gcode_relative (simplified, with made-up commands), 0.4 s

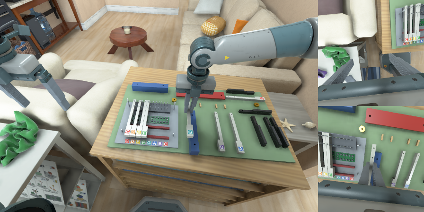R 519 -82 109, 0 -1 -100, 0 -100 1, 12. L 395 400 236, 0 0 -100, 0 -100 0, 128. Base. Camera 131 9 587, 64 6 -77, 9 -100 0

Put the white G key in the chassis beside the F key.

T1 G91 G1 X8.1 Y92.4 Z-11.6 A0.0 B0.0 C0.0 S9.1
T2 G91 G1 X0.1 Y0.3 Z-0.1
